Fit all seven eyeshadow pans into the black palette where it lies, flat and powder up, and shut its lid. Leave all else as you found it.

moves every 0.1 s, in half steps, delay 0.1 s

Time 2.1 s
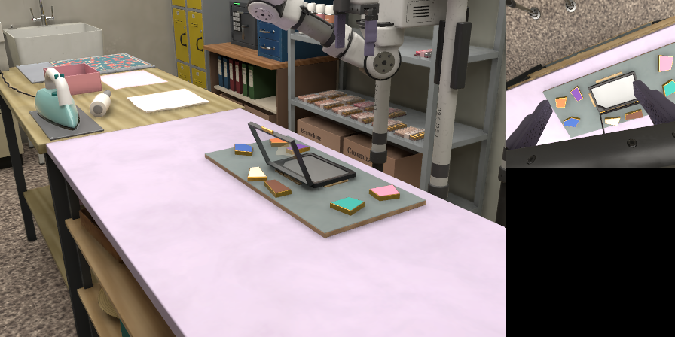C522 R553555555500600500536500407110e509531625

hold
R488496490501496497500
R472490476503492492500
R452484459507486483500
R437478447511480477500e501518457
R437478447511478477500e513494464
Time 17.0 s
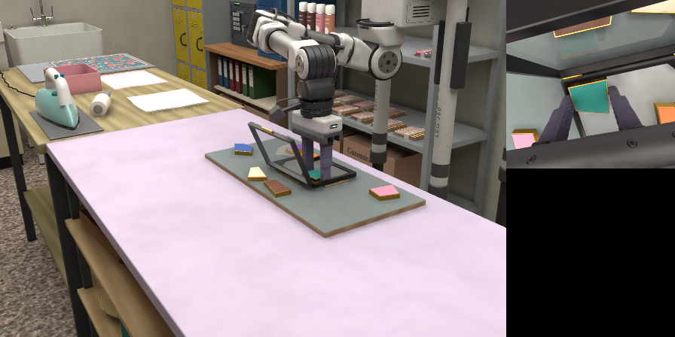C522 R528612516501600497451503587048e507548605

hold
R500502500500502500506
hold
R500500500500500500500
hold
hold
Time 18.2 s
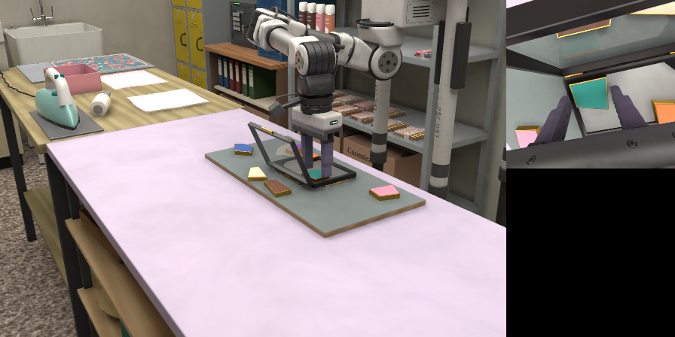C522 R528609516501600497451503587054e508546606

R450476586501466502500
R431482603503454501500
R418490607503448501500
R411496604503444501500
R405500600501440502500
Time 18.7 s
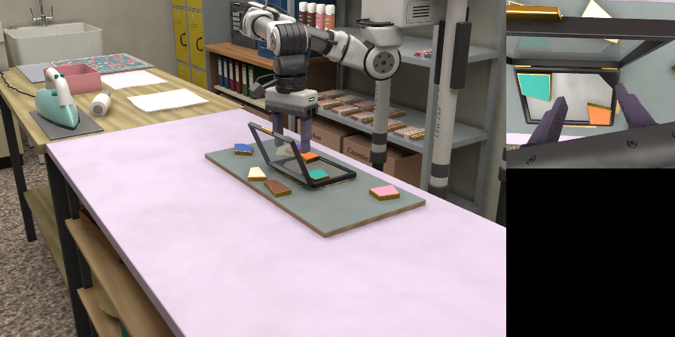C522 R514603537501600499427502568066e502545627

R407502595501438502500
R410508588501438502500
R429516572502446504500
R455526552501460502500
R479524529503476501500
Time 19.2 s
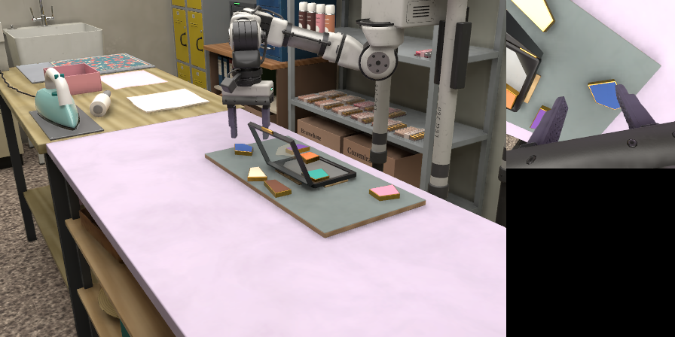C522 R492605560500600500403500523066e500551650

R492514511
hold
R500500500
hold
R500506500500500500489
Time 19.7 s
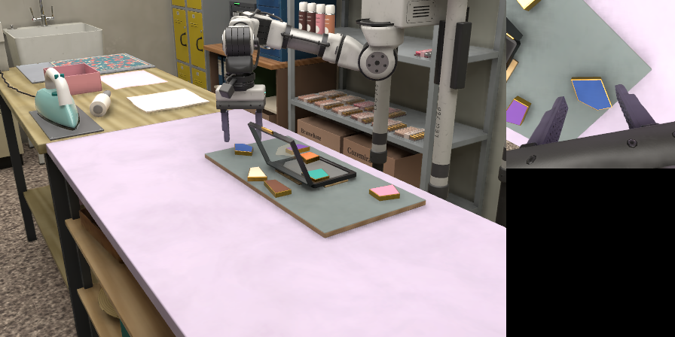C522 R489608564500600501401500512066e499553653

R502514499
R502522499498498501500
R500524500
R500520500500500500500
R500514500
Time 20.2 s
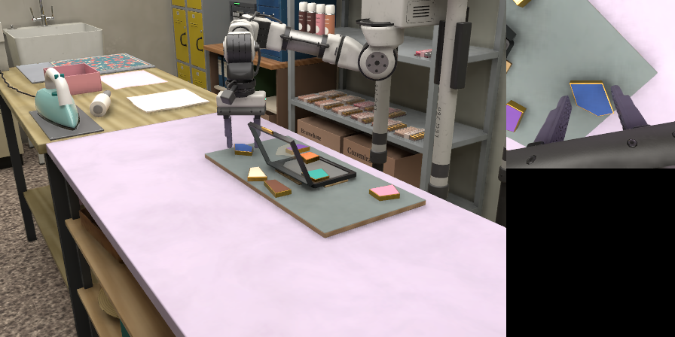C522 R490612564499600501401499511055e499555654

hold
R500502500
hold
R500500500500500500488
hold
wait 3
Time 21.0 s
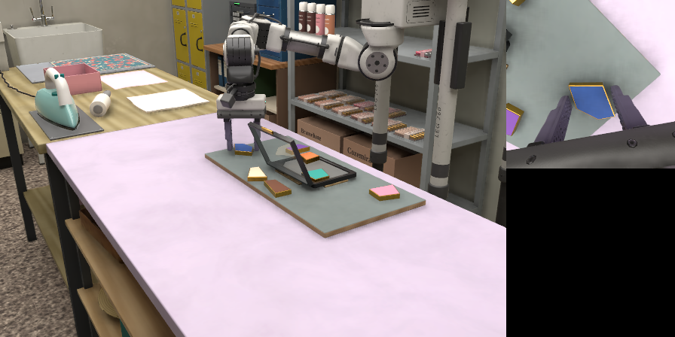C522 R490613564500600501401500512048e499556653

hold
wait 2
R512482489500492500500
R528466477500482500500
R551460463500456500500
R565468456498432501500
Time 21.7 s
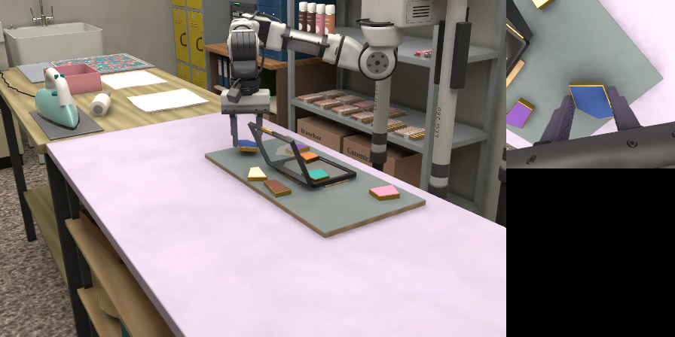C522 R493609561500600501400500503045e499554651

R568476457498414501500
R561482462498406501500
R553488468501402502500
R547492474501402502500
R539496476500402500500
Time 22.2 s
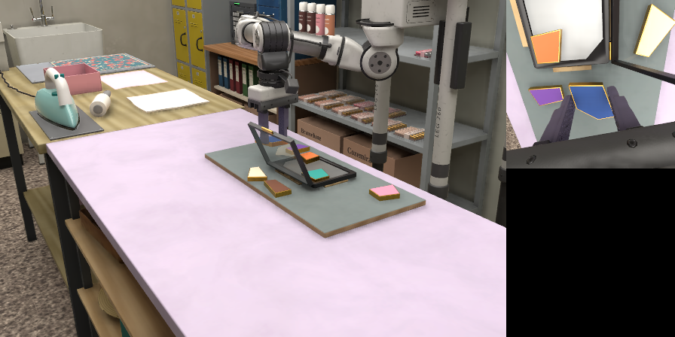C522 R509604551498600500428499431045e498554641

R532496479497402499500
R527498477497402499500
R524502477498402501500
R519506472498404501500
R516510469498410501500
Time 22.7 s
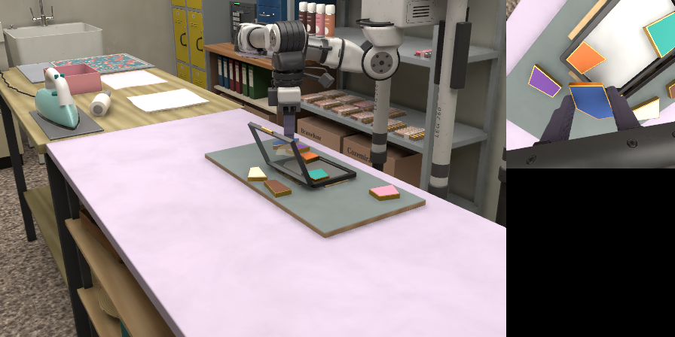C522 R517603545499600498506498400045e498558634

R511520469500430500500
R509528473500452500500
R505520484500476500500
R501508493
hold
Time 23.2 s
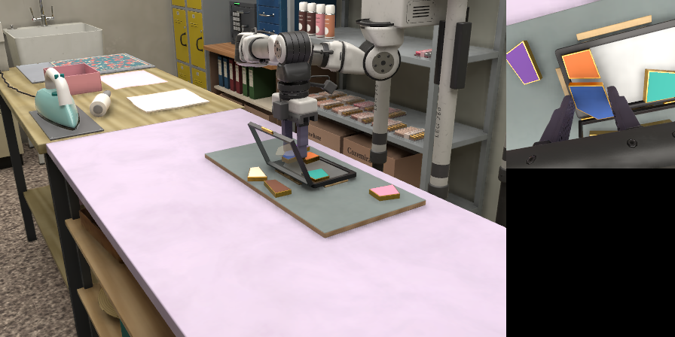C522 R519608539501600498549498413045e498563627

hold
R500502500500500500500
R502504499500498500500
R502506499
R502510499
R500512500
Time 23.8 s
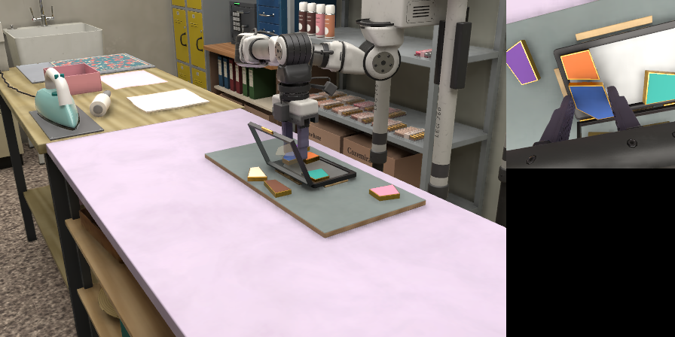C522 R519609539500600498550498413045e498563626

R500512500
R500510500
R501510502500502500500
R499508503500504500500
hold
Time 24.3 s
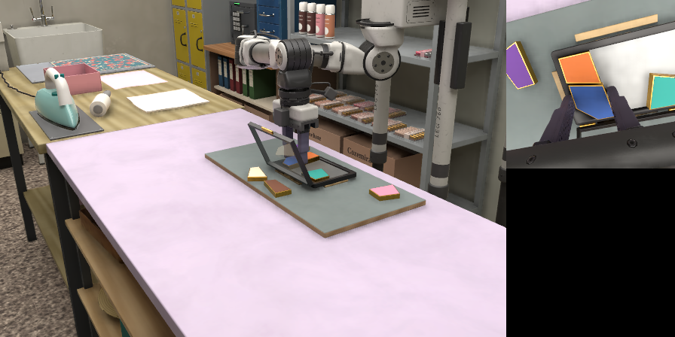C522 R519612539500600498549498413045e497565627

hold
R500502500500500500506
hold
hold
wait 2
R498492501
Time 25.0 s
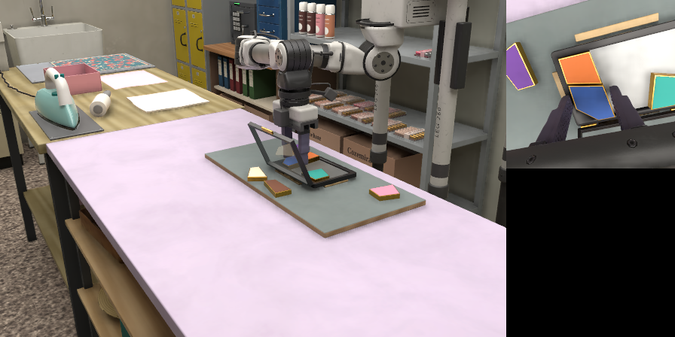C522 R519612539500600499549499413051e497565627

R498480501500500500519
R500468509500510500500
R503462519500524500500
R504466534500548500500
R505476549503572501500e499482541
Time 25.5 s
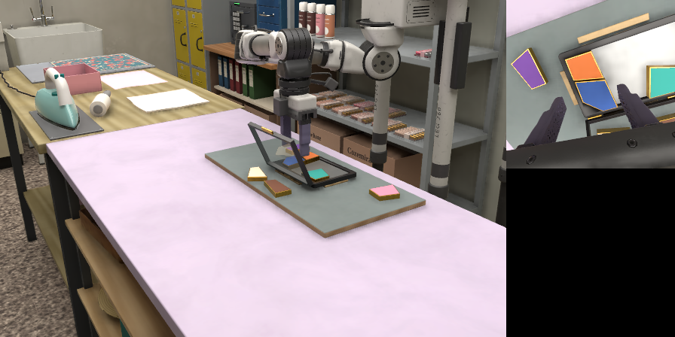C522 R519606542500600498538498408070e497562628

R507488557503588501500
R509496561502594499500
R508500559502596499500
R507506557502592499500
R506516546502576499500
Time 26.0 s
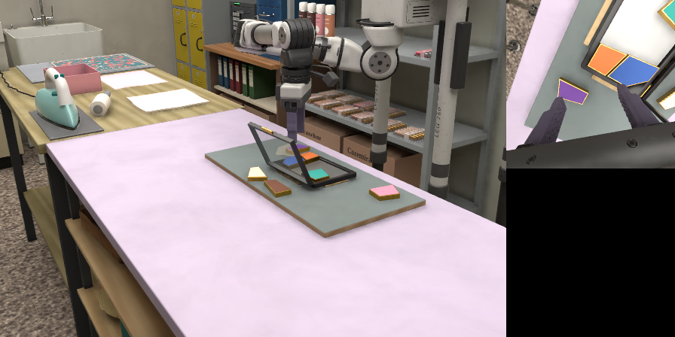C522 R521603556499600500462499407070e498557641

R504526534501554497500
R503522519502530499500
R501512506500512500500
R501502502
R500500500500500500500
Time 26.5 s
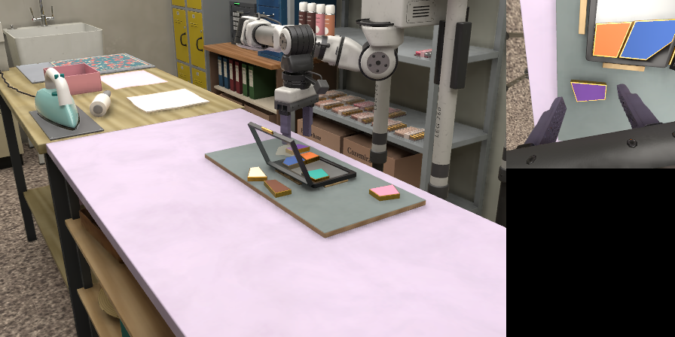C522 R522608562499600500433500425070e498555649

R500500500500500500489
R500506500
R498516501
R498522501
R500524500
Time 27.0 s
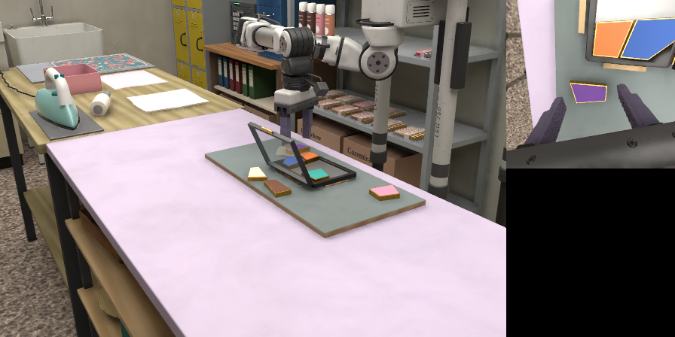C522 R522610562499600500433500426068e498556649

R502518499
R500512500
R500506500
hold
R500500500502500499488
